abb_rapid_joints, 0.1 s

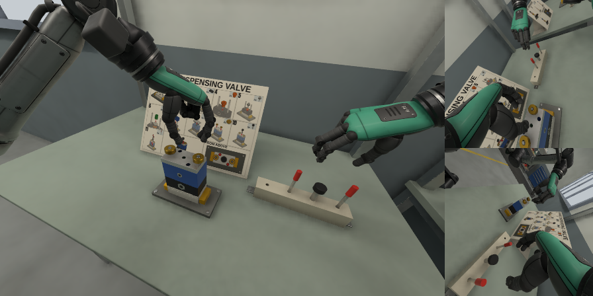R joints 146 109 -96 127 115 -86 -43, 377 -354 182, 25 -10 -96, 44 90 2, 64, tips 15 7 124, 23 86 125, 7 86 125, -10 40 66, -22 39 59. L joints 91 16 -44 96 85 -96 -9, 483 -44 202, -1 0 -100, -15 99 0, 35, tips 16 -22 124, 24 -73 126, 6 -71 125, -10 -41 60, -22 -40 54. Torso joints 144. Base. Head -16 22. Camera 206 -25 375, 77 -25 -59, -26 -96 7
T_ROB_R: MoveAbsJ [146.2,109.0,-95.9,126.9,115.3,-85.8,-43.3], vmax, fine, tool0;
T_ROB_R: g_MoveTo 63.6;
T_ROB_R: Set_thumb [14.9,7.3,124.4];
T_ROB_R: Set_index [23.3,86.0,125.2];
T_ROB_R: Set_middle [6.7,85.9,125.0];
T_ROB_R: Set_ring [-9.7,40.2,65.7];
T_ROB_R: Set_little [-21.6,39.3,59.2];
T_ROB_L: MoveAbsJ [91.3,16.1,-44.0,95.6,84.8,-95.8,-8.8], vmax, fine, tool0;
T_ROB_L: g_MoveTo 35.1;
T_ROB_L: Set_thumb [15.9,-22.0,124.3];
T_ROB_L: Set_index [23.7,-73.0,125.7];
T_ROB_L: Set_middle [5.8,-71.1,124.9];
T_ROB_L: Set_ring [-10.3,-41.2,59.7];
T_ROB_L: Set_little [-21.9,-40.3,54.4];
Set_torso [143.9];
Set_base [0.0,0.0,0.0];
Set_head [-15.8,21.6];

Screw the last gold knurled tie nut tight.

T_ROB_R: g_MoveTo 63.3;
T_ROB_R: Set_thumb [14.7,6.7,124.4];
T_ROB_R: Set_index [23.3,85.9,125.2];
T_ROB_R: Set_middle [6.7,86.5,124.9];
T_ROB_R: Set_ring [-10.0,40.3,65.5];
T_ROB_R: Set_little [-21.4,39.2,59.2];
T_ROB_L: MoveAbsJ [91.0,18.8,-44.3,99.1,80.6,-94.9,-0.2], vmax, fine, tool0;
T_ROB_L: g_MoveTo 36.0;
T_ROB_L: Set_thumb [14.9,-21.2,124.4];
T_ROB_L: Set_index [23.7,-73.5,125.7];
T_ROB_L: Set_middle [5.7,-71.7,125.0];
T_ROB_L: Set_ring [-10.3,-40.6,64.0];
T_ROB_L: Set_little [-21.1,-38.7,57.3];
Set_base [0.2,-0.1,0.0];
